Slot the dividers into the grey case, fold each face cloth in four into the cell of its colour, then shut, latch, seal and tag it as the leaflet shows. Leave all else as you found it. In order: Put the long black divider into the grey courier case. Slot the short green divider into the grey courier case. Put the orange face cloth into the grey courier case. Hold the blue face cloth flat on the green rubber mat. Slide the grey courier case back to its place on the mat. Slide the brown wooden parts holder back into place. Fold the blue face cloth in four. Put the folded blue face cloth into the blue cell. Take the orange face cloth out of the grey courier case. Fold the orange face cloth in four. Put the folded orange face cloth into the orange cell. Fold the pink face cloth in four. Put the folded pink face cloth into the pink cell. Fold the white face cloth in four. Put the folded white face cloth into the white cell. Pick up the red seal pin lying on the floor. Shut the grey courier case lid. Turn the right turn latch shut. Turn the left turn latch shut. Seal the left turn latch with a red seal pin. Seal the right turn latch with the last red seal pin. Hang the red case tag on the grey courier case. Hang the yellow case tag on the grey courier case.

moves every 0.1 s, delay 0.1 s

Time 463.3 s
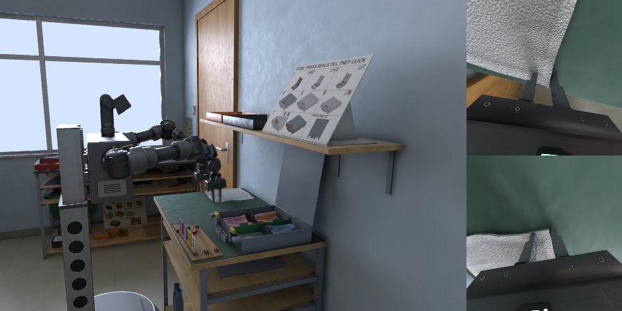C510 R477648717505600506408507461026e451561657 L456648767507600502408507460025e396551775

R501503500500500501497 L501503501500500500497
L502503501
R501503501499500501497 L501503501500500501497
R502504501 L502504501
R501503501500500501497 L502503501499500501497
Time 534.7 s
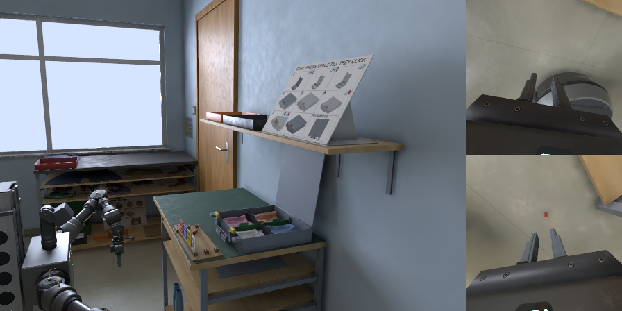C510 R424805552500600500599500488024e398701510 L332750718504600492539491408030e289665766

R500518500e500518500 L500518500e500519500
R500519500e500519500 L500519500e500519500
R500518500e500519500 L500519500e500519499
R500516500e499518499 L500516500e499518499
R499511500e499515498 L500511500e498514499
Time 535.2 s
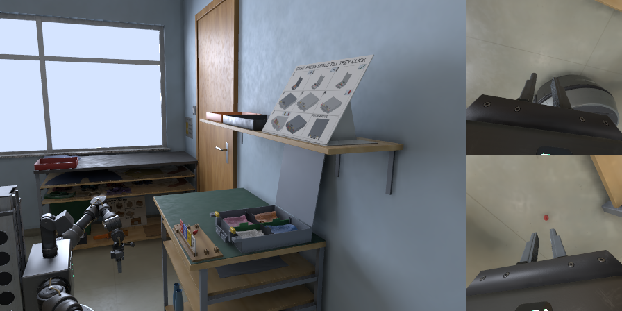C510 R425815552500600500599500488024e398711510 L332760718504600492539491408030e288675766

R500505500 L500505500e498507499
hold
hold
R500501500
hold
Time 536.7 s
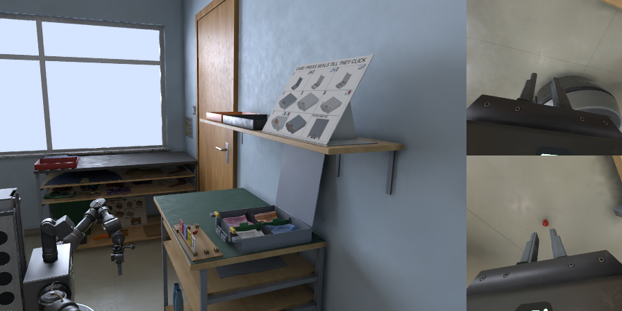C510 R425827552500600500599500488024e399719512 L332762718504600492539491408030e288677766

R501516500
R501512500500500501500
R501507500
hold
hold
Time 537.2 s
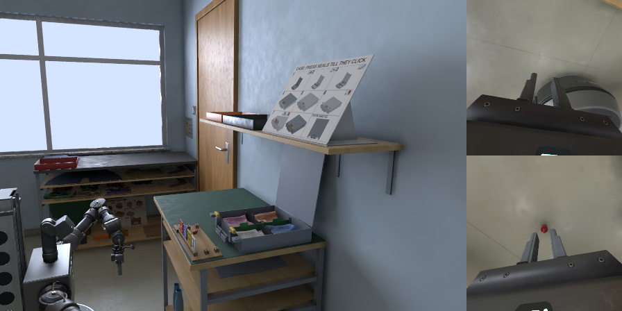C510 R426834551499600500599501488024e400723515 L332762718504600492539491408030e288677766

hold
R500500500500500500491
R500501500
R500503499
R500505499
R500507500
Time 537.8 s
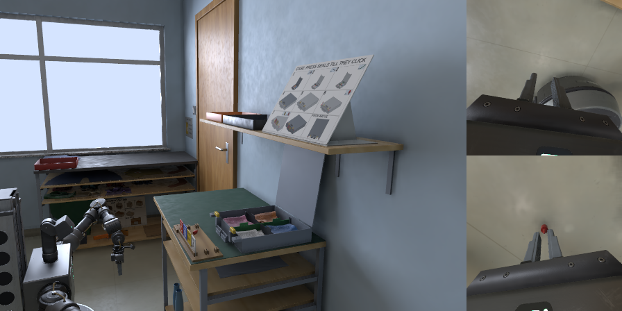C510 R426835551499600500599501488015e400724515 L332762718504600492539491408030e288677766

R500507500
R500508500
R500508500
R500507500
R500505499
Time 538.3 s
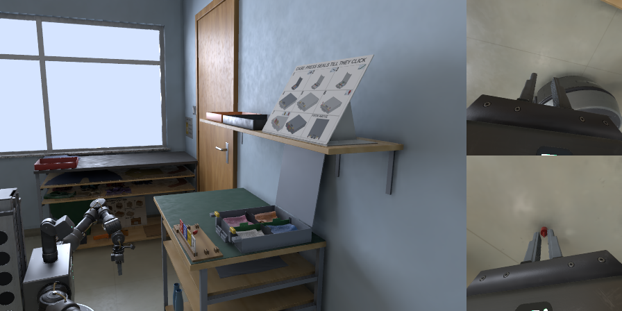C510 R426839551499600500599501488015e401726517 L332762718504600492539491408030e288677766

R500503499
R500502500
hold
hold
R500502500500500499497
hold
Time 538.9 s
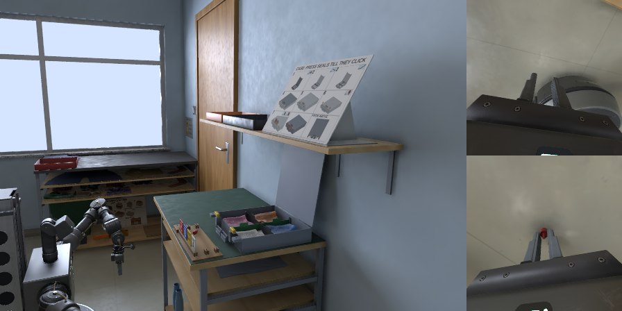C510 R426840551499600500599501488015e401727517 L332762718504600492539491408030e288677766

hold
R500502500500500501497
hold
R499501499500500500497
hold
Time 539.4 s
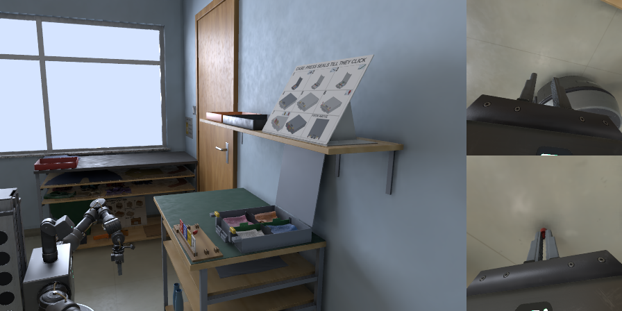C510 R426840551499600500599501488008e401727517 L332762718504600492539491408030e288677766

hold
R500502500
hold
R500501500500500500506
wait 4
R500497500 L501499500500501500497
R500490501e501491499 L503499500499502499497
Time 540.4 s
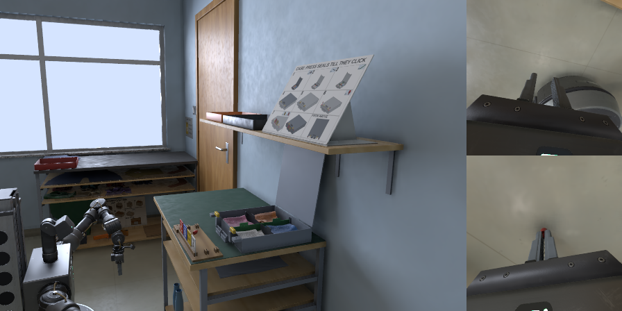C510 R426840551500600500599500488005e401726516 L332762718504600492539491408030e288677766

R499479502501500500500 L506497499498505498500
R498470504502499500500 L508497498496507497500
R495466509505498501500 L511497494494509495500
R492465516509497502500 L514498491493510494500
R490466520513497503500 L516498488492511492500
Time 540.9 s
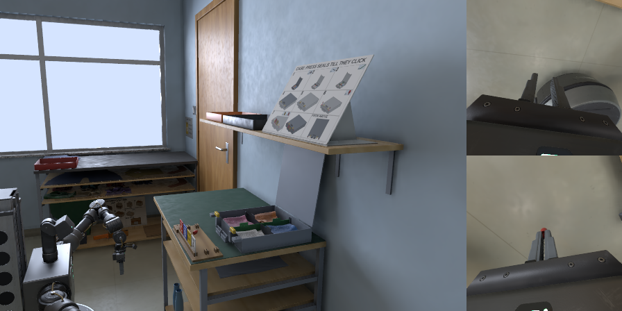C510 R424825555499600507600502491005e398718510 L337760716509598483525482405027e286679767

R489467522515496503500 L517499486492512491500
R488467524515496502500 L517499485491512491500
R488467524515496502500 L517499485491511491500
R488467523515496503500 L516498485491511491500
R489466523516496503500 L516499485492511492500
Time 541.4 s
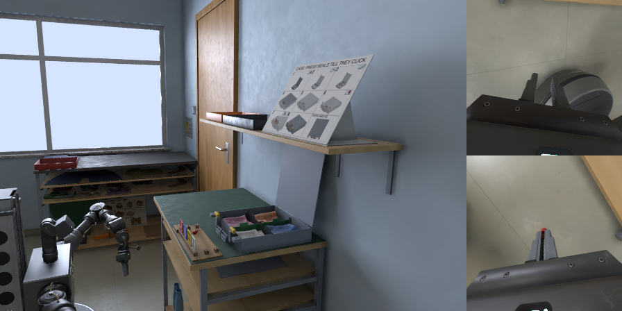C510 R418808567493594533600508499005e390713500 L346760708518592466501465406027e285686770

R488467523516496503500 L516499485492511491500
R488468523515496502500 L516498485491511491500e500510503
R488470525514496502500 L513497486492511490500
R488474526513496502500 L511497487493510489500
R487477527513496502500 L510497487493509487500
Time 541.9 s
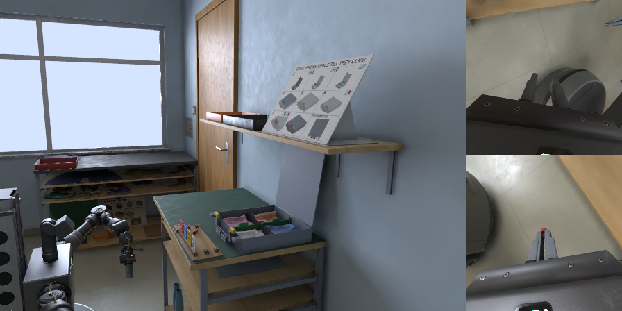C510 R411792579486583555599511508005e385712494 L353759701525583449476455414027e285691771

R487478527512497502500e499496498 L509497488493508487500
R487478527512497502500e500496499 L508497487493508487500
R488477527512497502500 L508497487493508487500
R488478526512497502500 L508496487493508487500
R487478526512497502500 L508496488493508487500
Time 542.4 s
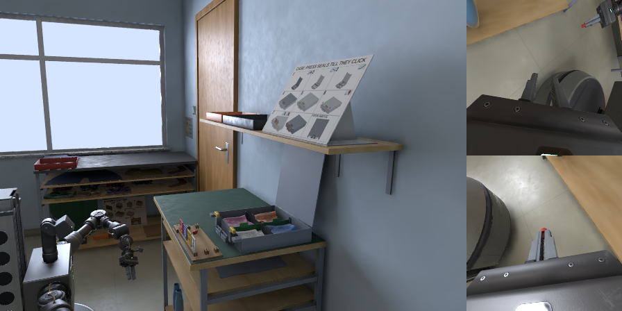C510 R405780593480569570598512516005e385711494 L358757694534569436453453425027e282699773

R487478527512497502500 L508496488493508487500
R488478527512497502500 L507496488494508487500
R488478526512497502500 L507496487494509487500
R487478526512497502500 L507496487493509487500
R487478527512496502500 L507496487493508487500
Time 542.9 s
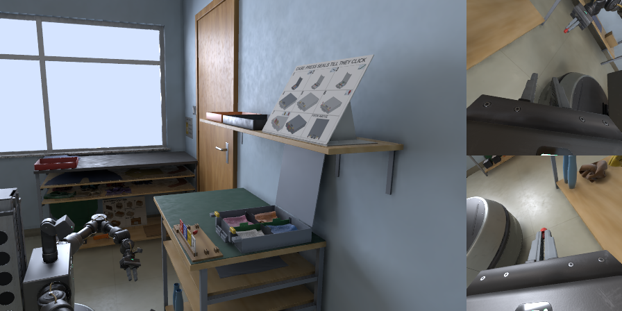C510 R399770606475554580597511523005e386712495 L361755688537554425434458438027e282705774

R487480528512496502500 L507496487493506486500
R487483529513497502500 L506496487493505486500e503511501
R485485532513497502500 L506496487493503485500e503512500
R485486532513497502500 L506495487494502485500e502515499
R486486532512497501500 L505496486494502485500
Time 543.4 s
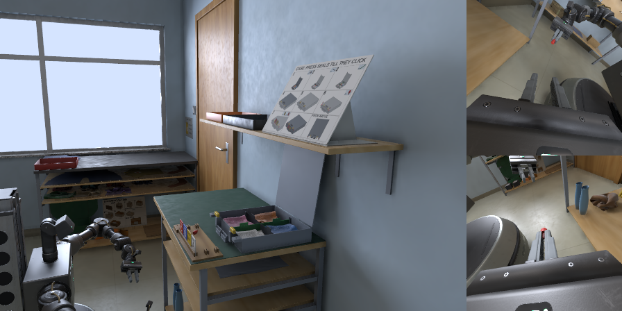C510 R391761621467534588594508532005e391716501 L365753681541535416419471449027e284711774

R486486531512497501500 L505495486493503485500
R486487532513497502500 L506496487493503485500
R486487532513497502500e515515525 L506496487493503485500
R486487531512497502500e515513526 L505495487493503485500
R487487528511497502500 L504495488494502486500
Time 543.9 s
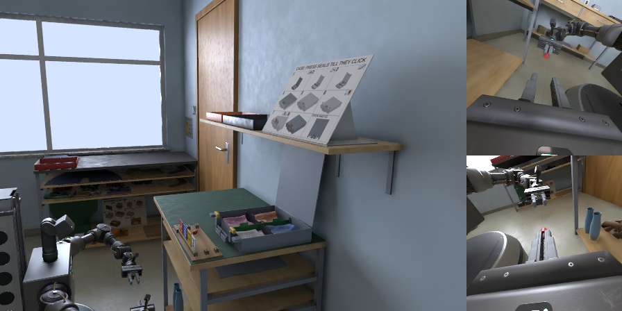C510 R383753639461511591592503539005e400724515 L368751674543511410411490456027e288723772

R489489524510498502500 L503496490495502488500
R492492517507498501500 L502497493496501492500
R495496510504499500500 L502499495498501495500
R498498504502500500500
L500500499
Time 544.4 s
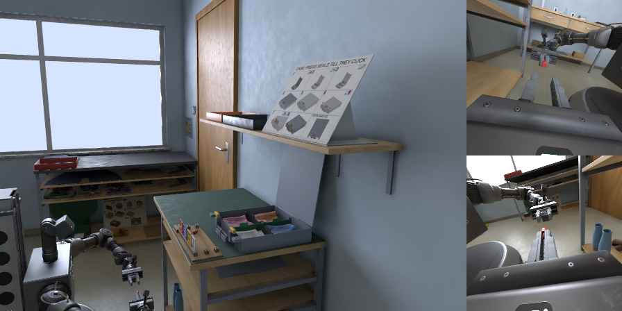C510 R379749647458500591591500542005e403729522 L369749670541501409409500459027e291728770

hold
R500500500
hold
R500499500 L500499500
R500497500e500496501 L500497500e500496500
R500493500e500493501 L500493500e501492500
R500490500e500490501 L500490500e501489500
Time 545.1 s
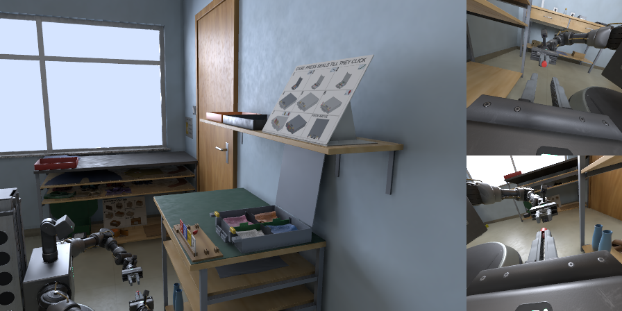C510 R379748647458500591591500542005e403727522 L369748670542501409409500458027e291727770

R500488500e500487500 L500488500e500487500
R500483500e500483500 L500483500e500483500
R500481500e500481500 L500481500e500481500
R500478500e500479500 L500478500e500479500
R500475500e500477500 L500475500e499477500
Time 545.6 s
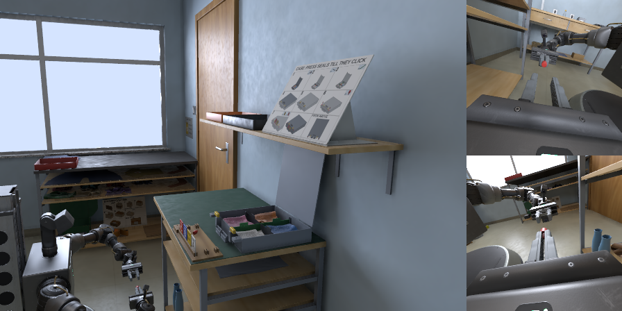C510 R379741647458500591591500542005e403721522 L369741670542501409409500458027e291720770

R500471500e500475499 L500471500e499474501
R500474500e500476500 L500474500e500476500
R500477500e500477500 L500477500e500477500
R500478500e500477500 L500478500e500477500
R500475500e500476500 L500475500e500476500
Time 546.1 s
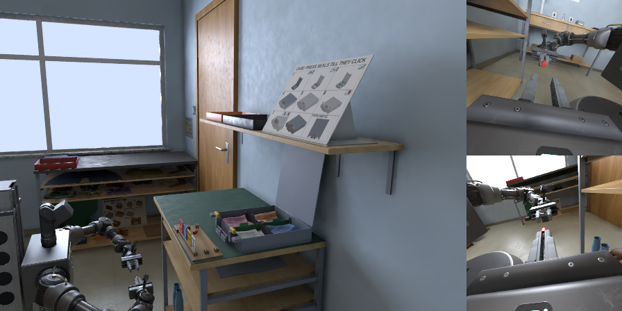C510 R380728647458500591591500542005e403708522 L369728670542501409409500458027e291708770

R500476500e500476500 L500476500e500476500
R500477500e500477500 L500477500e500477500
R499478500e500478500 L500478500e500478500
R499479500e500478500 L500479500e500478500
R500478500e500477500 L499478500e500477500
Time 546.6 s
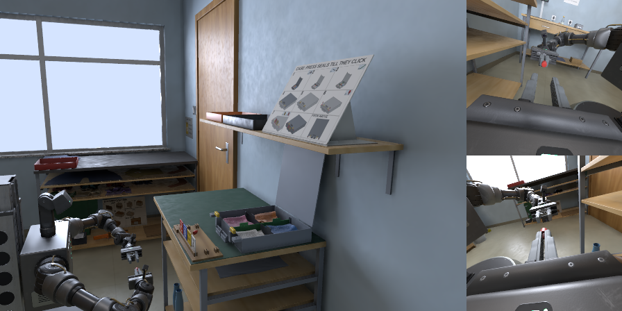C510 R379716647458500591591500542005e403696522 L369716670542501409409500458027e291696770

R500477500e500477500 L499477500e500477500
R500477500e500478500 L500477500e500478500
R500478500e500479500 L500478500e500479500
R500479500e500479500 L500479500e500480500
R500479500e500479500 L500479500e500479500
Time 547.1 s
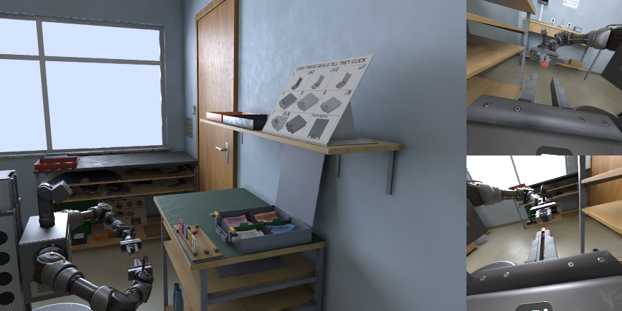C510 R379704647458500591591500542005e403685522 L369704670542501409409500458027e291684770

R500480500e500479500 L500480500e500479500
R500478500e500478500 L500478500e500478500
R500478500e500478500 L500478500e500478500
R500477500e500478500 L500477500e500477500
R500478500e500478500 L500478500e500478500
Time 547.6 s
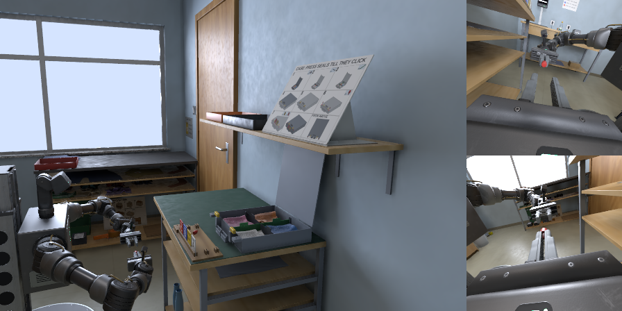C510 R379693647458500591591500542005e403673522 L369693670542501409409500458027e291673770

R500479499e500479500 L500479500e500479500
R500480500e500480500 L500480500e500480500
R500478500e500479500 L500478500e500479500
R500478500e500479500 L500478500e500479500
R500480500e500480500 L500480500e500480500
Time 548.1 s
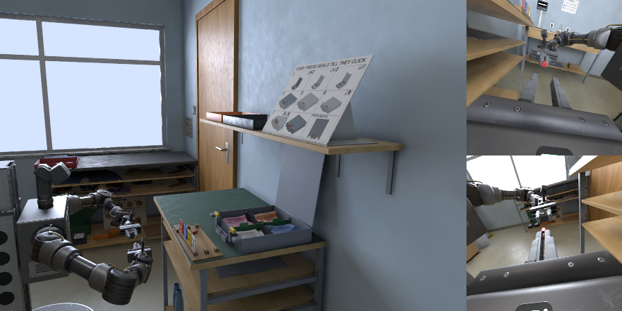C510 R380681647458500591591500542005e403660522 L369681670541501409409500459027e291659770

R500480500e500480500 L500480500e500480500
R500479500e500480500 L500479500e500480500
R499480500e500480500 L500480500e500480500
R500479500e500479500 L500479500e500479500
R500480500e500479500 L500480500e500479500
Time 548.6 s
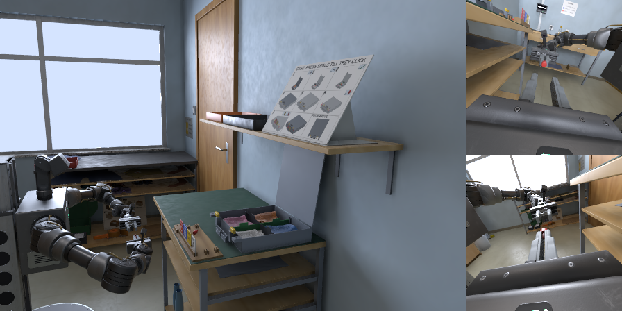C510 R379670647458500591591500542005e403650522 L369670670542501409409500458027e291649770

R500478500e500478500 L499478500e500478500
R500479500e500479500 L499479500e500479500
R500480500e500480500 L500480500e500480500
R500480500e500480500 L500480500e500480500
R500480500e500480500 L500480500e500480500
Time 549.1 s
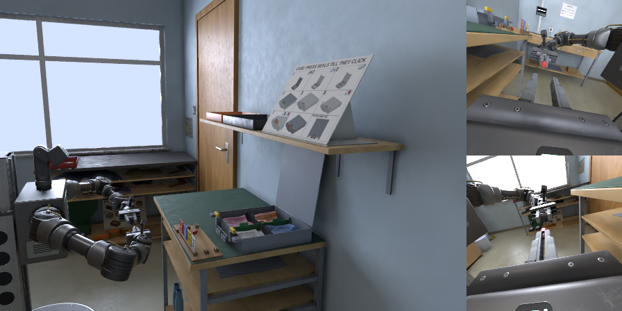C510 R380661647458500591591500542005e403641522 L369660670542501409409500458027e291640771

R500480500e500480500 L500480500e500480500
R499483500e500481501 L500483500e501482499
R500486500e500483501 L500486500e501483499
R500489500e500487501 L500489500e501487499
R500493500e500492500 L500493500e500492500
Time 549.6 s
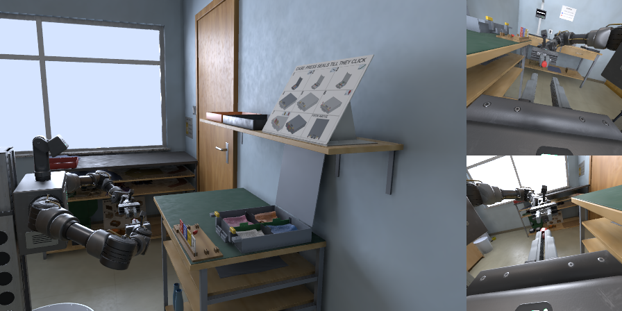C510 R379651647458500591591500542005e403631522 L369651670541501409409500459027e291630770

R500496500 Le499498500
hold
L500499500
hold
hold
hold
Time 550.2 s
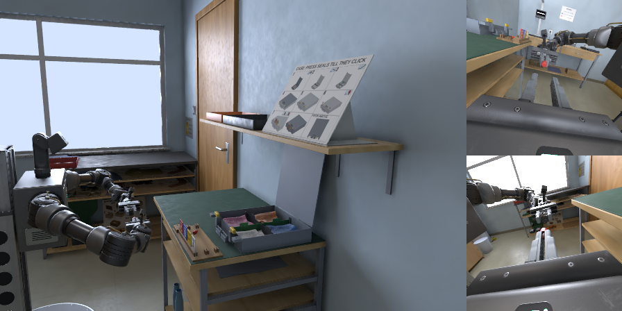C510 R379649647458500591591500542005e403629522 L369649670541501409409500459027e291628770

L500499500
R500496500e500497500 L500496500e501495500
R500490500e500491500 L500490500e501489500
R500484500e500484500 L499484500e500483500
R500479499e500480500 L499479500e500480500
R499475500e500478499 L500475500e500479501
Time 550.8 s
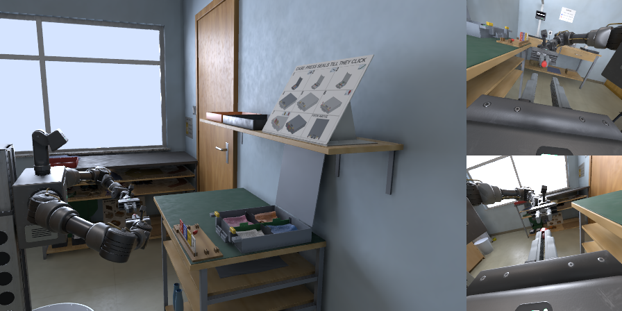C510 R380645647458500591591500542005e403625522 L369644670542501409409500458027e291624770

R500477500e500480499 L500477500e500480500
R500480500e500481500 L500480500e500481500
R500482500e500482500 L500482500e500482500
R499482500e500482500 L500482499e500483500
R500482500e500482500 L500482499e500482500
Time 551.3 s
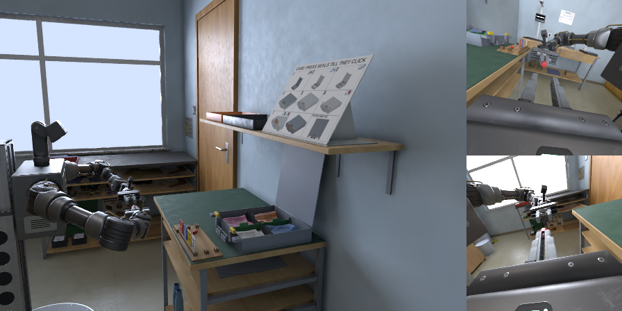C510 R380634647458500591591500542005e403615522 L369633670542501409409500458027e291614771

R500480500e500481500 L500480500e500480500
R500479500e500480500 L500480500e500479500
R500478500e500479500 L500479500e500479500
R500480500e500480500 L500480500e500480500
R500481500e500481500 L500480500e500480500
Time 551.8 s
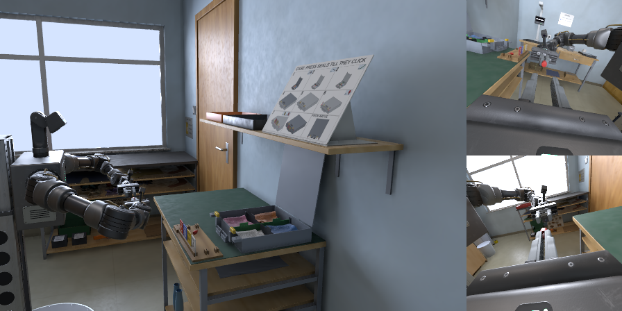C510 R380622647458500591591500542005e403602522 L369622670542501409409500458027e291602770

R500480500e500480500 L500480500e500480500
R500479500e500479500 L499479500e500480500
R499481500e500480500 L499481500e500481500
R499482500e500481500 L500482500e500481500
R500480500e500480500 L500480500e500480500
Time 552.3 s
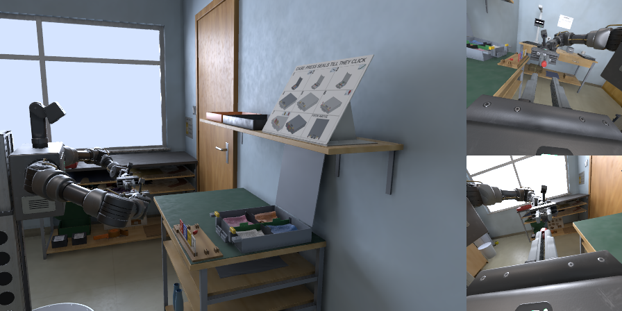C510 R379613647458500591591500542005e403594522 L369613670542501409409500458027e291593771

R500479500e500480500 L500479500e500479500
R500480500e500480500 L500480500e500480500
R500482500e500481500 L500482500e500481499
R500486500e500483501 L500486500e501484499
R500492500e500490501 L500492500e501490499
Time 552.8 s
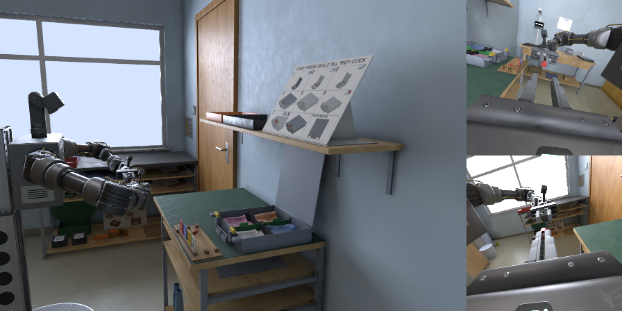C510 R379603647458500591591500542005e403584522 L369603670542501409409500458027e291583770

Le501497499
hold
hold
hold
hold
B500500495
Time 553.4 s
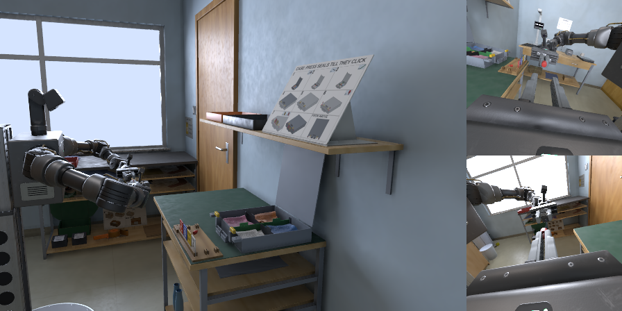C510 R379602647458500591591500542005e403581522 L369602670541501409409500459027e291581770

B500500487
R500500499 B500500476
B500500467
R500500498 B500500458
L500500499 B500500450
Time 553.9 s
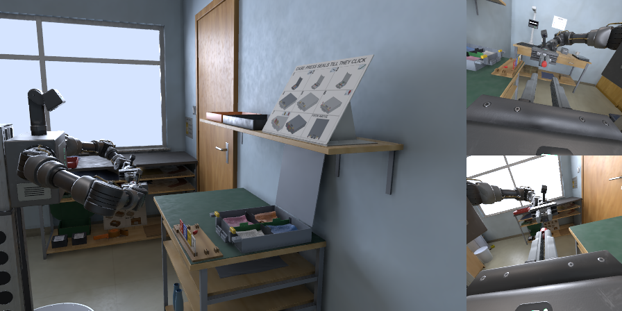C510 R382602637467500594594500533005e394581510 L374602661533501405405500467027e306581768

L500500499 B500500442
B500500437
R500499499 B500500431
R500499499 L500499499 B500500426
B500500422
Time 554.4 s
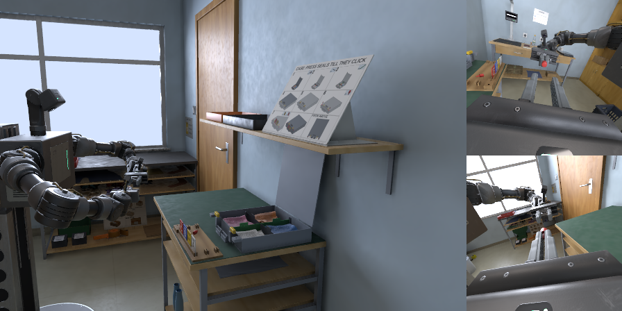C510 R385602613489500599599500511005e372581490 L382602638511501401401500489027e335581760

B500500420
B500500419
B500500419
B500500421
B500500422
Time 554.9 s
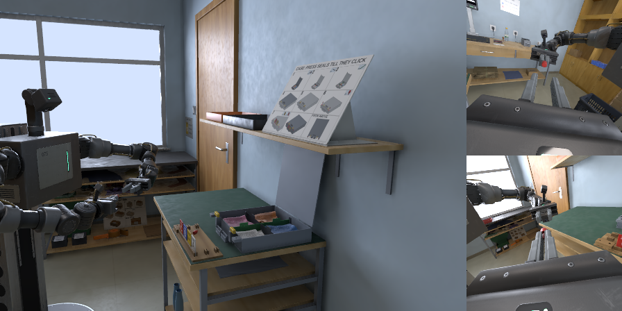C510 R378602577522500598598500478005e321581464 L384602602478501402402500522027e383581729

B500500426
B500500430
B500500436
B500500442
L500500501 B500500449
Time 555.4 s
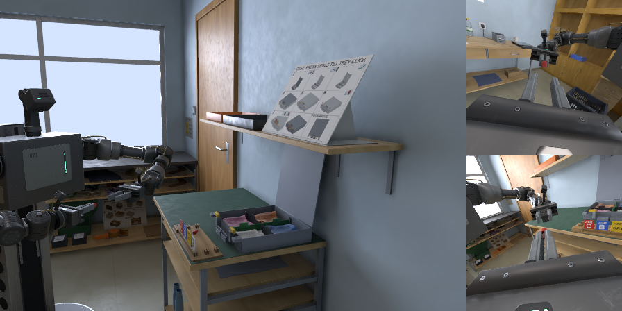C510 R366602553546500589589500454005e282581457 L377602575454501411411500546027e408581698

B500500458
R500500501 B500500467
B500500476
R501500501 L501500501 B500500485
R501500501 L501500502
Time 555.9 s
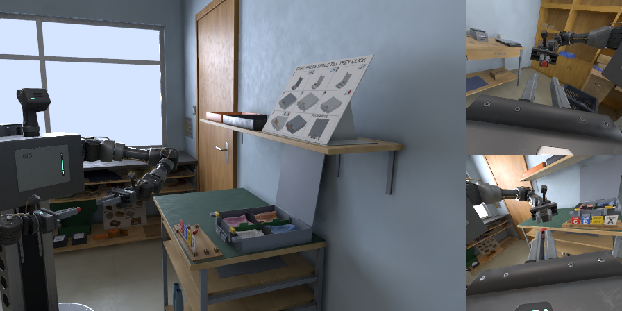C510 R358602543556500583583500444005e264581458 L372602563444501417417500556027e417581683

B506500499
B515500501
B525500501
B533500501
B542500500
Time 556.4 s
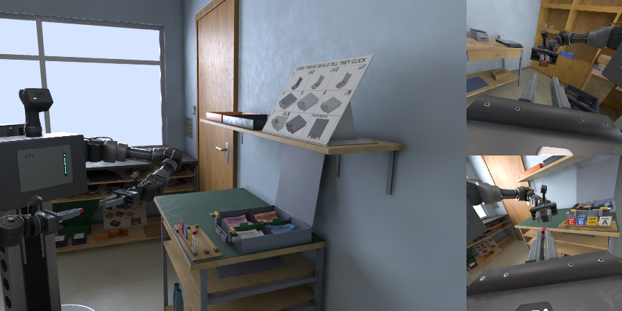C510 R366602537556500583583500444005e272581452 L380602558444501417417500556027e425581677

B550500500
B556500500
B562500500
B566500500
B567500500
